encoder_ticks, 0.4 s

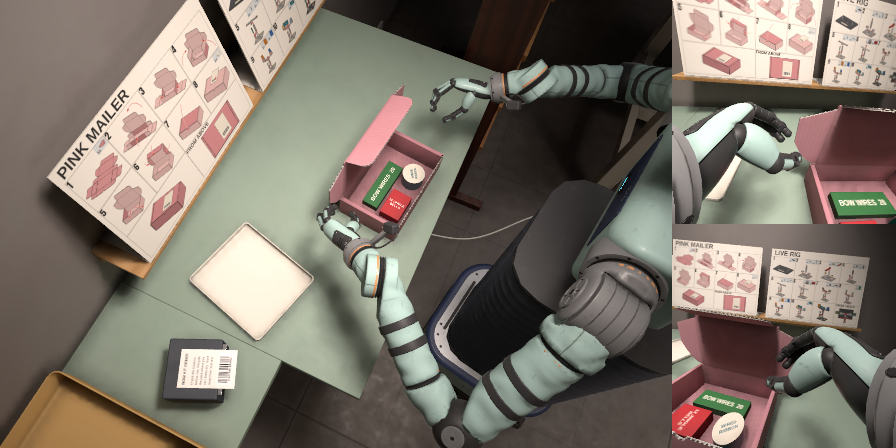R joints 24 40 -31 126 36 -59 91, 466 -76 191, 26 68 -69, 96 -7 29, 22, tips 13 22 104, 17 57 105, 3 57 105. L joints 11 51 -10 116 57 -48 86, 502 246 175, 32 -73 -60, -93 -37 -6, 25, tips 13 -22 104, 18 -59 105, 3 -61 105. Torso joints 301. Base. Camera 248 636 1178, 23 -33 -92, -81 -59 1
2316,2502,1699,3484,2457,1376,3079,22,13,22,104,17,57,105,3,57,105,2173,2632,1929,3372,2700,1500,3024,25,13,-22,104,18,-59,105,3,-61,105,301,0,0,2048

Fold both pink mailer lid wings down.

2390,2583,1724,3406,2718,1334,3112,22,13,22,104,18,57,105,3,56,104,2196,2596,1941,3330,2666,1531,3023,17,14,-30,103,18,-51,104,3,-58,105,301,0,0,2048
